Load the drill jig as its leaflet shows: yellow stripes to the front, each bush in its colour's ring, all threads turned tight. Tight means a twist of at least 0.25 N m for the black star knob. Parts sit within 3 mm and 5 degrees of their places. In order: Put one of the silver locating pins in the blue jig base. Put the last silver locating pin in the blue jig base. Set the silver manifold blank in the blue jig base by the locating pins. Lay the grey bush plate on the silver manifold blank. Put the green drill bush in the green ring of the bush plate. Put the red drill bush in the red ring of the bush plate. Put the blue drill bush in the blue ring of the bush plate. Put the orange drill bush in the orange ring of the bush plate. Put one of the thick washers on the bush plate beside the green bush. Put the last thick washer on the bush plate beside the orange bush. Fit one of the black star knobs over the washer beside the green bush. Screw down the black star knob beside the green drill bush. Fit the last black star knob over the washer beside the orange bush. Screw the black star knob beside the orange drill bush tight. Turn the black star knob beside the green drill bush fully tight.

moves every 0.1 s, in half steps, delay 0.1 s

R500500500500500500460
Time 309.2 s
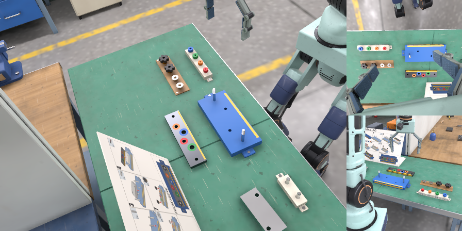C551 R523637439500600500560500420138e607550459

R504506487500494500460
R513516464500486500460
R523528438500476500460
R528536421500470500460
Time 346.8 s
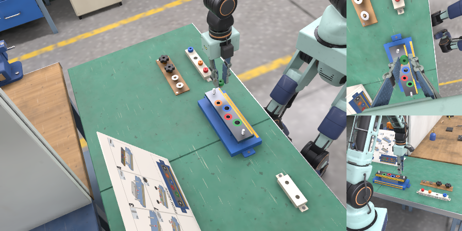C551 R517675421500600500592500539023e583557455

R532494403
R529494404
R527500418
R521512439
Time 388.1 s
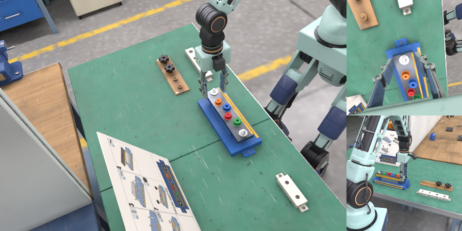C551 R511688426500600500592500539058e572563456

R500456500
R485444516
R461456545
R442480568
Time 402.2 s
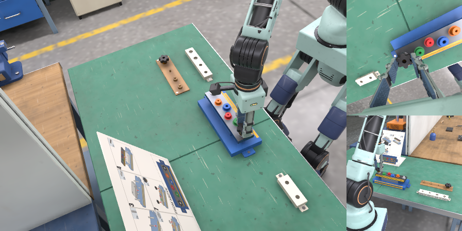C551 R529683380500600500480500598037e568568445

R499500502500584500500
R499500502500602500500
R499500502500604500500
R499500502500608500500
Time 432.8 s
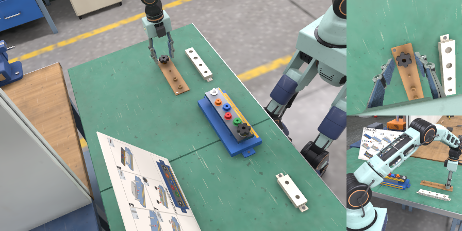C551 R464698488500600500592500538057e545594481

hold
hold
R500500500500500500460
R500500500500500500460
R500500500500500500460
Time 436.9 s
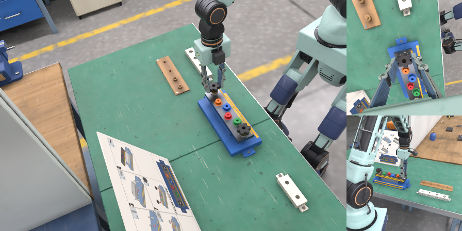C551 R511682425500600500592500538038e575561456

hold
hold
R499504502500546500500
R499504502500590500500
R499504502500604500500
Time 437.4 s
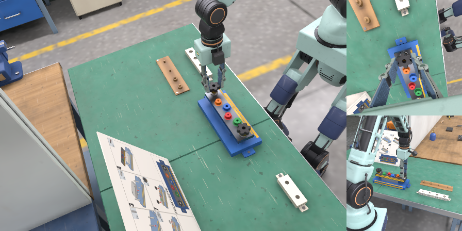C551 R511682425500600500597500525037e576561455

R499504502500608500500
R499504502500606500500
R499504504500606500500
R499504504500608500500
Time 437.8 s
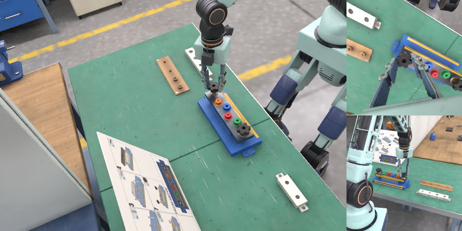C551 R511682425500600500586500449037e577561450

R499504504500610500500
R499504502500608500500
R499504504498608499500
R499504504498608499500
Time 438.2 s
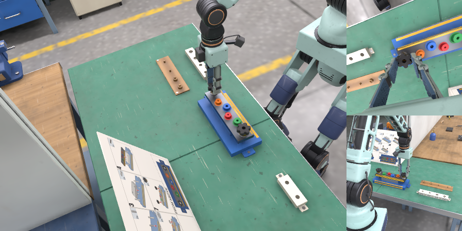C551 R511682425500600500523500403037e579561446

R499504504500608500500
R499504502500608500500
R499504504500610500500
R499504504498608499500
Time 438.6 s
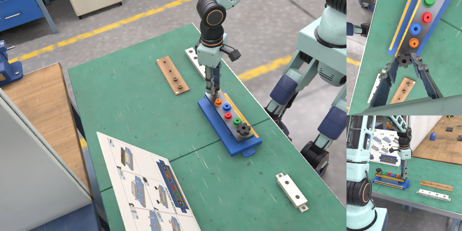C551 R511682425500600500454500411037e580561441

R499504504500608500500
R499504504500606500500
R499504504500608500500
R499502504500606500500
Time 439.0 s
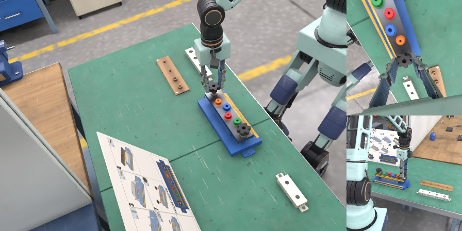C551 R511682425500600500402500482037e582562435

R499502504500608500500
R499502504500608500500
R499502504500608500500
R499502504500608500500
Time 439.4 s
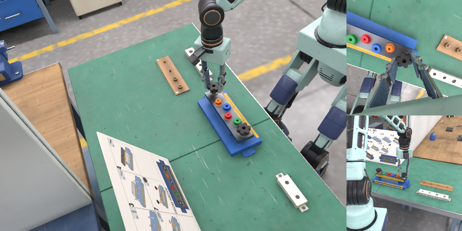C551 R511683425500600499419501559037e584564430

R499502504500602500500
R497502503500562500500e502506486
R497502503500522500500
hold
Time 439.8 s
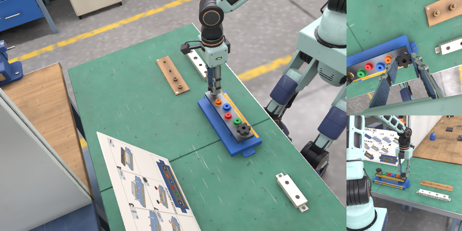C551 R511683425500600499472501596037e585566424

R497502503500502500500
hold
R497502503500500500516
hold
hold
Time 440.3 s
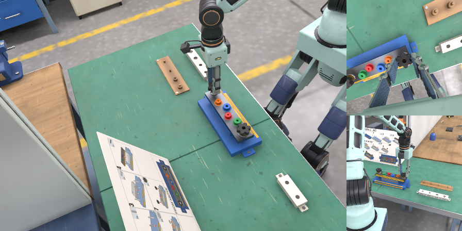C551 R511683426500600500474500597040e585566424

R500500500
hold
hold
R500498500500494500500
R500498500500454500500
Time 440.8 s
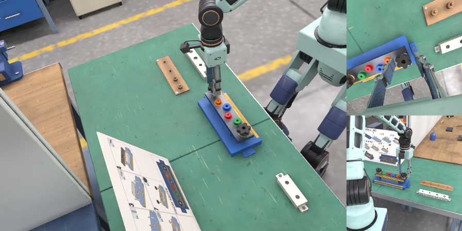C551 R511683426500600499474501597054e585566424

R500500500500412500500
R500500500500394500500
R500500500500390500500
R500500500500392500500
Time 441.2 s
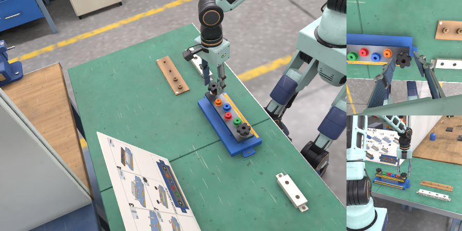C551 R511683426500600500427501568054e584564429

R500500500500390500500
R500500500500388500500
R500500500500392500500
R501500498500390500500
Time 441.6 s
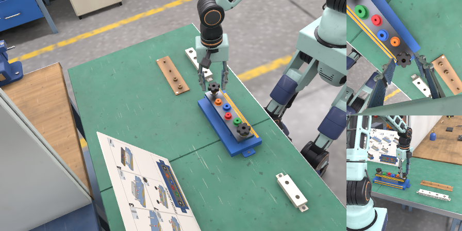C551 R511683426500600500400500492054e582562435

R501500498500392500500
R500500500500392500500
R500500500500392500500
R500500500500390500500
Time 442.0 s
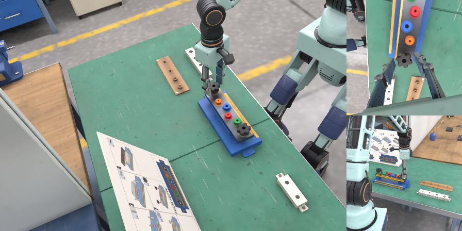C551 R511683426500600500439500421054e580561441

R500500500500390500500
R500500500500388500500
R500500500500390500500
R500500500500392500500
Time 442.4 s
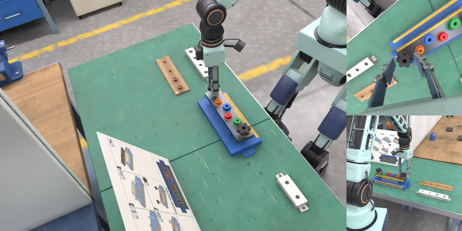C551 R511683426500600500519500402054e579561446

R500500500500390500500
R500500500500390500500
R500500500500390500500
R500500500500392500500
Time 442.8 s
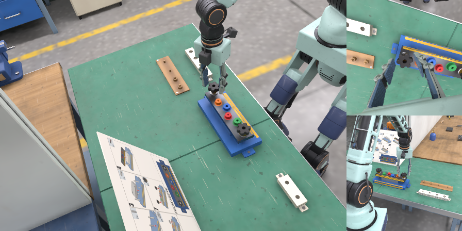C551 R511683426500600500586500448054e577561451

R500500500500390500500
R500500500500390500500
R500500500500390500500
R500500500500392500500
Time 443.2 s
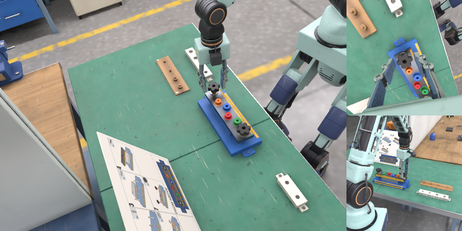C551 R511683426500600500596500529054e575561456

R500502500500390500500
R500502500500390500500
R500500500499392502500
R500500500499390502500
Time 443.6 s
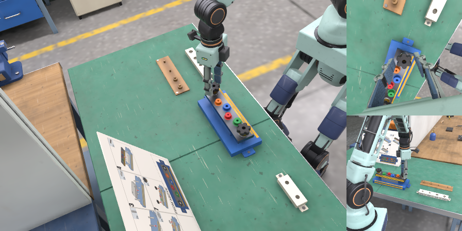C551 R511683426500600500543500590054e573562461

R502500501500398500500
R501500498500436500500
hold
R500500500500498500500
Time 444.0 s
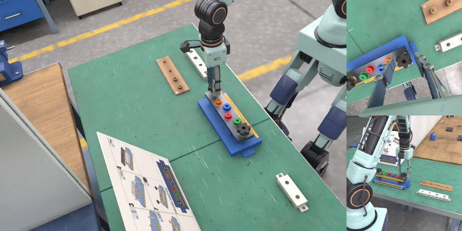C551 R511683426500600500476500597054e571563466

hold
R500500500500500500460
R500500500500500500460
R500500500500500500460
R500500500500500500460
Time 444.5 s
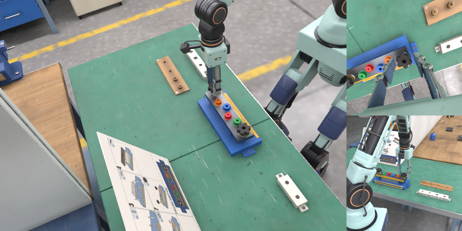C551 R511683426500600500474500597051e571563466

R499500502500500500462
hold
R499500502500508500500
R499500502500546500500
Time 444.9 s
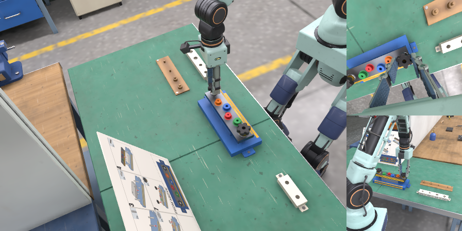C551 R511683426500600500474500597037e571563466

R499500502500586500500
R499500502501606498500
R499500502501610498500
R499500502500610500500
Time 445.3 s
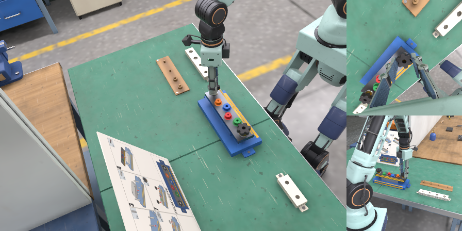C551 R511683426500600500527500596037e573562462

R499500502500608500500
R499500502500608500500
R499500502500608500500
R499500502498606499500
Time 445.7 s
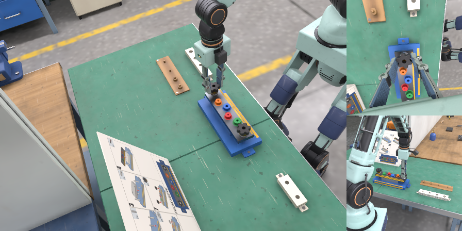C551 R511683426500600500589500545037e575561456

R499500502498606499500
R499500502500610500500
R499500502500608500500
R499500502500608500500
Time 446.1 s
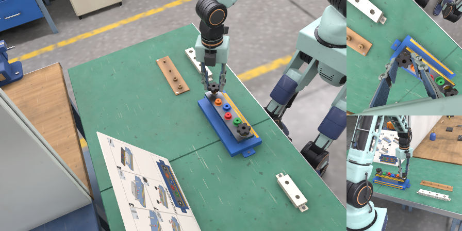C551 R511683426500600500594500465037e577561451

R499500502500606500500
R499500502500608500500
R499500502500608500500
R498500501498610499500
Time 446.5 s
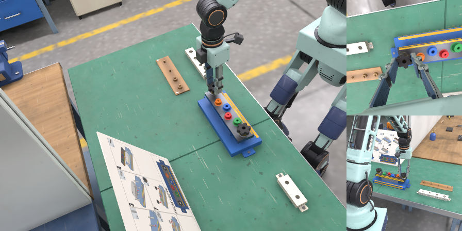C551 R511683425500600500539500408037e579561447

R497500503498608499500
R499500504498606499500
R499500504500608500500
R499500504500608500500
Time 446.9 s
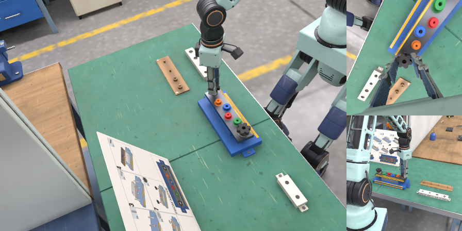C551 R511683425500600500459500409037e580561441

R499500504500608500500
R499500504500608500500
R499500504499606502500
R499500504499608502500
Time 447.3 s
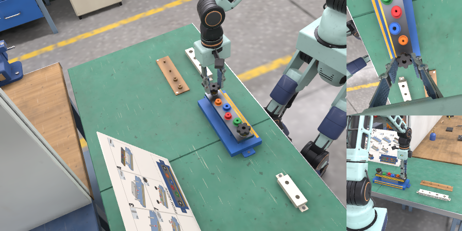C551 R511683425500600500405500468037e581562436

R499500504500610500500
R499500504500606500500
R499500504500600500500
R499500504500564500500
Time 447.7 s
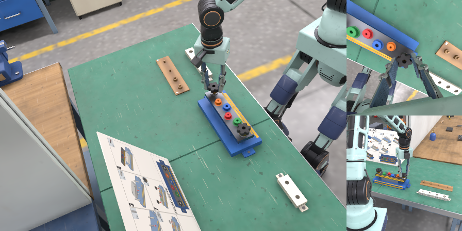C551 R511683425500600499412501547037e583564430

hold
hold
R499500504500500500500
hold
R499500504502500501516
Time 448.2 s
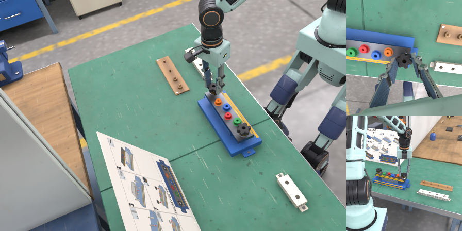C551 R511683425500600499429501570037e584564428

hold
R499500504500498500500
R500500500
hold
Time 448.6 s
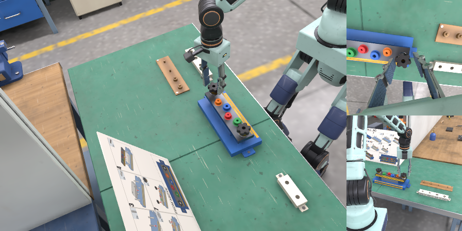C551 R511683426500600500429500570054e584564428

hold
R500500500500492500500
R500500500500456500500
R500500500500416500500
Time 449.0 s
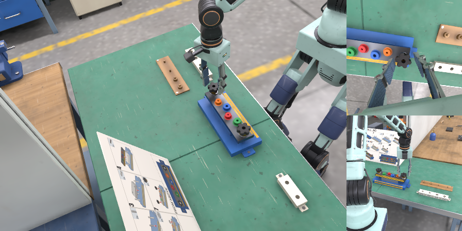C551 R511683426500600500427500568054e584564428

R500500500500398500500
R500500500500394500500
R500500500500394500500
R502500501500396500500
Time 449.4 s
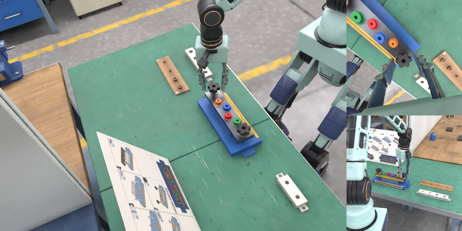C551 R511683426500600500400500503054e582563434

R500500500500396500500
R500500500500394500500
R500500500500394500500
R500500500500396500500
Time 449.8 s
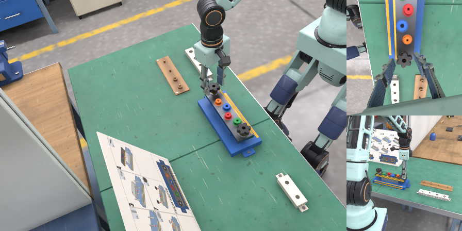C551 R511683426500600500422500438054e581562439

R500500500500396500500
R500500500500394500500
R501500498500392500500
R501500498500392500500
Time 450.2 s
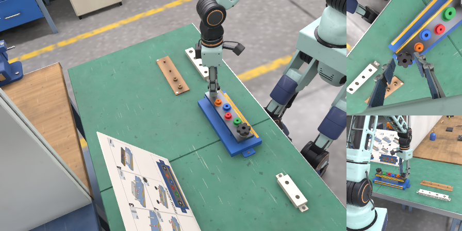C551 R511683426500600500500500400054e579561444

R500500500500394500500
R499500502500396500500
R500500500500394500500
R501500498500396500500
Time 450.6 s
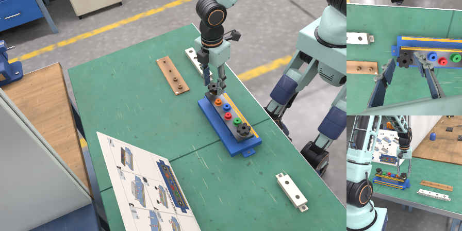C551 R511683426500600500573500431054e578561449

R500500500500394500500
R500500500500396500500
R500500500500396500500
R500500500500394500500
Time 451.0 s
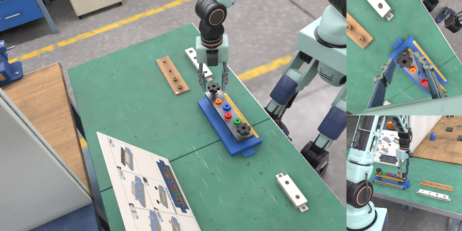C551 R511683426500600500600500494054e576561454

R500500500500394500500
R500500500500394500500
R500500500500394500500
R500500500499404502500
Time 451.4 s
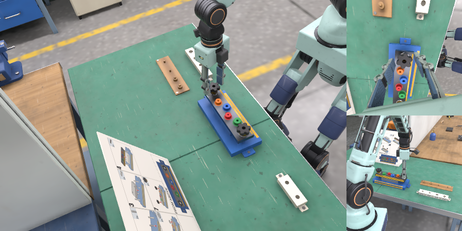C551 R511683426500600500566500575054e574562459

R500500500499438502500
hold
hold
hold
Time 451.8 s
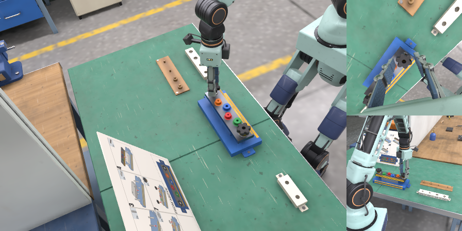C551 R511683426499600500524500597054e573562462

R500500500500500500460
R500500500500500500460
R500500500500500500460
R500500500500500500460
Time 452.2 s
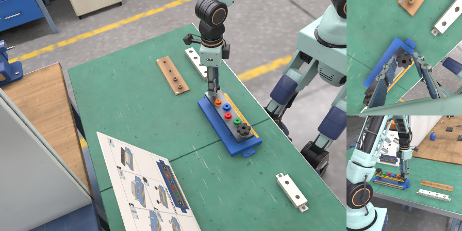C551 R511683426500600500524500597041e573562462

R501500502501500498462
hold
R502500501500524500500
R502500501500568500500
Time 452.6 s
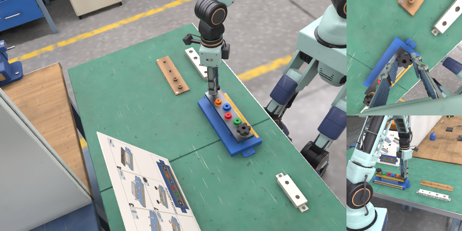C551 R511683426500600500526500596037e573562462

R499500502500598500500
R499500502500604500500
R499500502500604500500
R500500500498604499500
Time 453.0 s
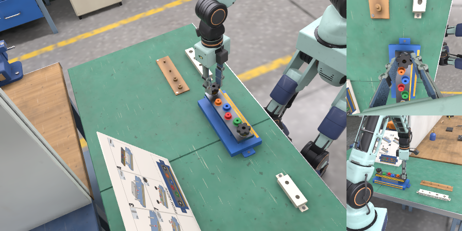C551 R511683426500600500583500555037e574562457

R500500500498606499500
R500500500500606500500
R499500502500606500500
R499500502498608499500
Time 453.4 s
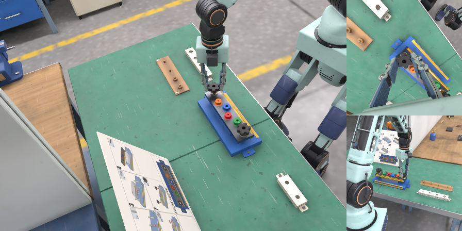C551 R511683426500600500598500479037e576561452

R499500502500608500500
R498500501500606500500
R498500501500604500500
R498500501500606500500
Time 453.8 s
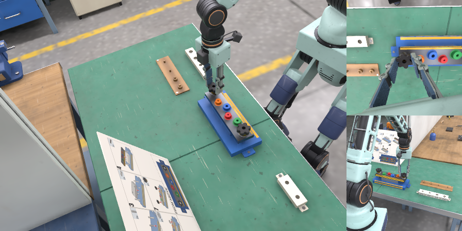C551 R511683426500600500560500420037e578561448

R498500501498606499500
R497500503498606499500
R497500503498606499500
R497500503498606499500
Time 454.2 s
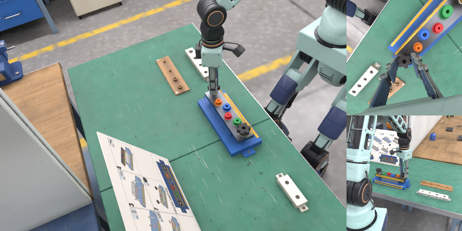C551 R511683425500600500474500403037e580561443

R497500503498606499500
R497500503500606500500
R499500504500606500500
R499500504499604502500e507502485
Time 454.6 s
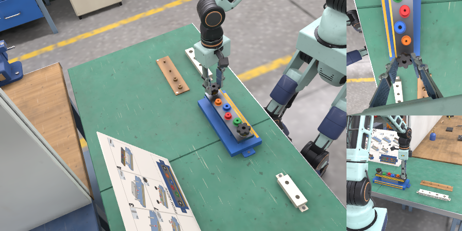C551 R511683425501600500412500452037e581562437

R498500506500606500500
R498500506500606500500
R499500504502606501500
R499500504502608501500
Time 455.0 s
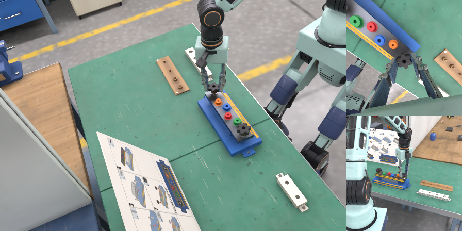C551 R511683425500600499405501530037e582563433

R499500504502580501500
R499500504502540501500
hold
hold
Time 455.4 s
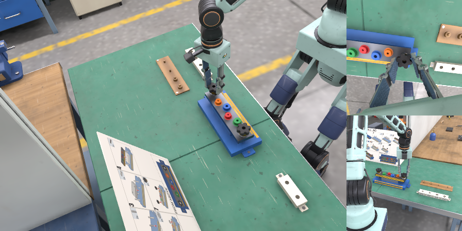C551 R511683425500600499429501571037e584564428

R499500504502498501517
hold
hold
R502500501500500500500
